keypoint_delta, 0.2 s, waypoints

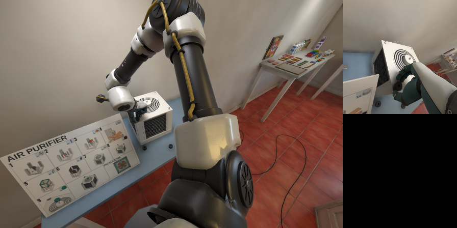R -163 479 480, 0 100 0, 20 0 98, 31, tips 15 24 124, 24 69 125, 6 70 125, -10 41 63, -22 39 58. Base. Head -64 42. Camera 703, 2 68 73, 100 -3 0

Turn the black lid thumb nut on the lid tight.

R501501500516499494486499504t500500500i500500500m500500500r500500501l500500502 B500500500 E501500
